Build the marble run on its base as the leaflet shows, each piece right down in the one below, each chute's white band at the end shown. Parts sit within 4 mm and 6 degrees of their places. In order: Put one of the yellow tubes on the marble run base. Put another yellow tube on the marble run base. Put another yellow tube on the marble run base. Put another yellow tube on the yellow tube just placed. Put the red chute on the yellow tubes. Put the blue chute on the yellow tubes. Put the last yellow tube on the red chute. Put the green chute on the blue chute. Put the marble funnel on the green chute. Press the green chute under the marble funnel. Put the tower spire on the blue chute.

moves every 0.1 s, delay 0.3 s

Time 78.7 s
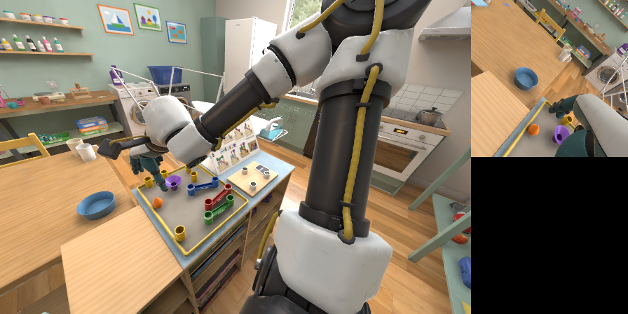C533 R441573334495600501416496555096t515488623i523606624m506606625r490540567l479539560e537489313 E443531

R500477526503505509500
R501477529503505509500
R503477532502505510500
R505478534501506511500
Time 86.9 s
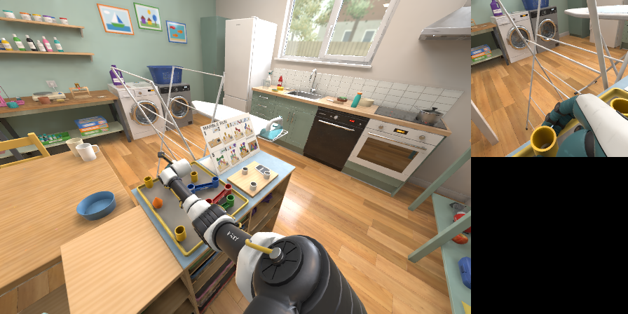C533 R409640414431572504506500600030t515524624i524569625m506570625r490540564l479539558e485607319 E443531

Rr500500497l500500498
Rm500495499r500500497l500500498
R500496498
R500486498i500495499r500501497l500501498
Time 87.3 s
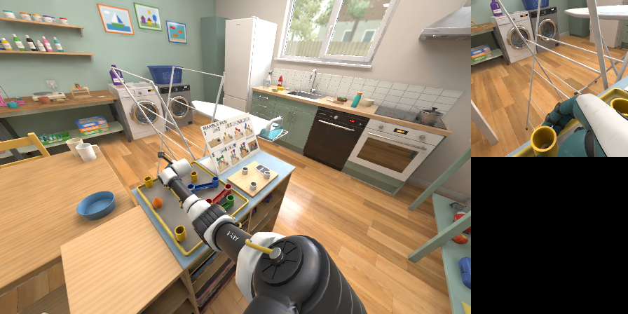C533 R409640414431572504506500600030t515524624i524569625m506569625r490540561l479539555e485607319 E443531

R500474498
R501461499501503500500
R501456498500506500500
R502466497500514500500r499501499l500501499
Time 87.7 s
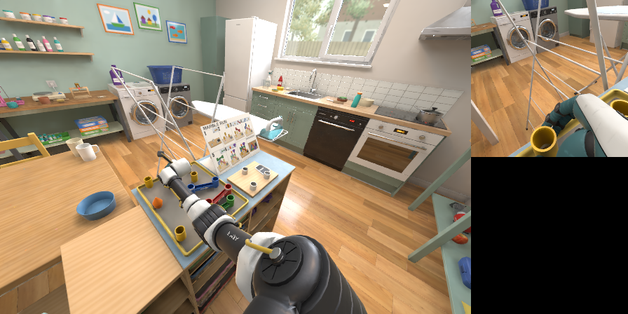C533 R409636414431572504506500600030t515523624i524569625m506569625r490541557l479540552e486607319 E443531

R505480495500520500500
R511492494500526500500
R520492495500530500500t501511498i499494499m499495498r500502499
R532492494500532500500t501513498m499494498
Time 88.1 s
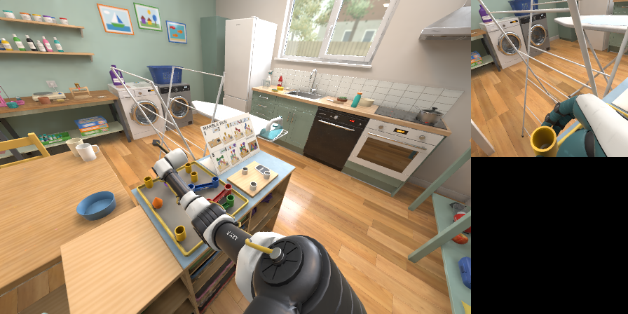C533 R410624414433572515522500598030t515523624i524569625m506569625r490541557l478541551e484607318 E443531

R544491494501533500500i499493499
R556492495501533500500t501514497m500493498
R563493496500532500500i499492498
R567494497500529500500
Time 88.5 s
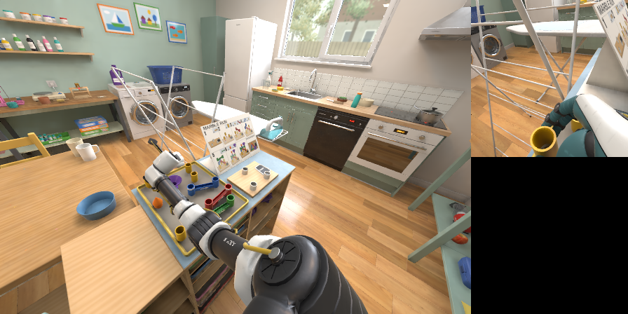C533 R421621413443572540558500582030t515524624i524569625m506568625r490543556l478541551e483611314 E443531

R569494498500526500500
R570495499500524499500
R570495500500522499500
R569497500499520499500
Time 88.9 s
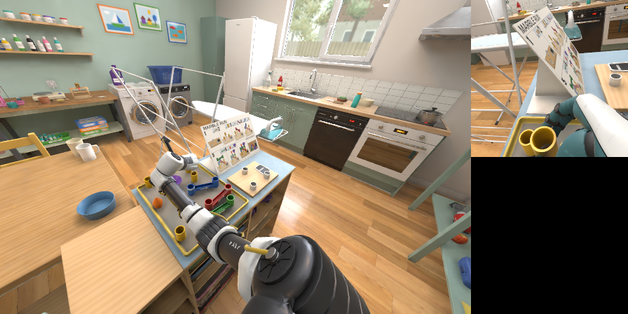C533 R446620413462572559585500553029t515524624i524568625m506568625r490543556l478541551e492615314 E443531

R570497501499519500500
R571497502500519500500
R570497503500518500500
R569497504499517499500
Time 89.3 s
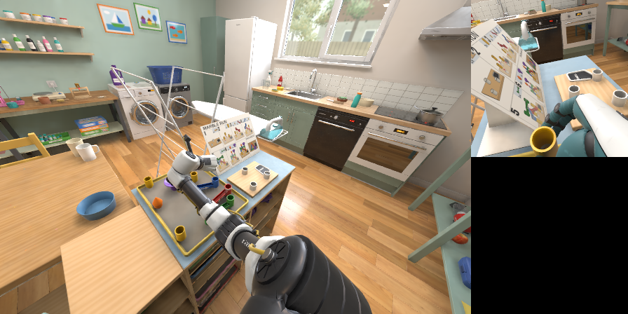C533 R473619414480572566596500529029t515524624i524568625m506568625r490543556l478541551e507616319 E443531

R569497505499517499500
R568498506500517500500
R569499506500517500500
R569499507500516500500
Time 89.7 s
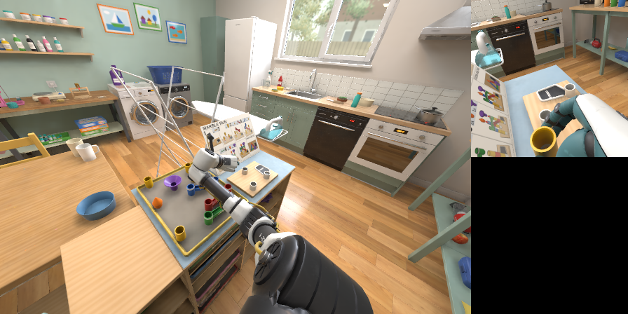C533 R500618416495572569600500507029t515524624i524568625m506568625r490543556l478541551e526612325 E443531

R568500508499516499500
R565501509499516500500
R560503510499516500500
R549506509500515500500
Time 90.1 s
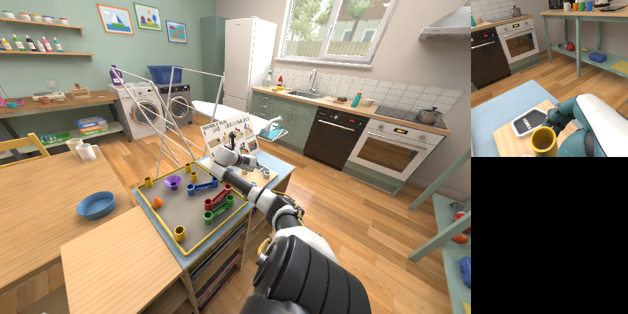C533 R526619419510572569599500485029t515524624i524568625m506568625r490543556l478541551e546600330 E443531

R539511507500514500500
R523514504500510500500
R510515501500506500500
R502510499
